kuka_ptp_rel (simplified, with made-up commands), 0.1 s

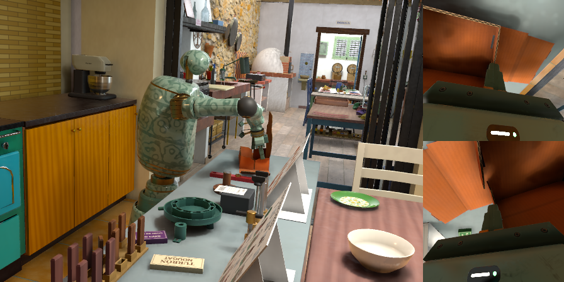R joints 112 27 -111 110 -124 71 -108, 516 -59 858, 28 16 -95, 4 98 17, 0. L joints 84 42 -75 108 118 -120 101, 493 187 850, -1 2 -100, 6 100 1, 0. Torso joints 231. Base. Camera 227 -2148 1372, 1 98 -21, 100 0 7

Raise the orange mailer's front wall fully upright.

R: PTP_REL {A1 -0.06, A2 -0.06, A3 0.01, A4 -0.22, A5 0.12, A6 -0.04, A7 -0.16}
L: PTP_REL {A1 -0.52, A2 -0.14, A3 0.10, A4 -0.53, A5 -0.66, A6 0.34, A7 -0.64}
